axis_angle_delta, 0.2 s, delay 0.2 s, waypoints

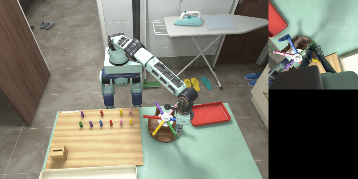R 603 326 174, -1 -1 -100, 98 -17 -1, 11. Base. Camera 1163 82 1131, -67 1 -74, 4 100 -2

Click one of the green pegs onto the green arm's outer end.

position: 0.0 0.1 -0.7; rotation: 0.21 -0.54 0.82 1.7; gripper: 0.1
base: 0.0 0.0 0.0
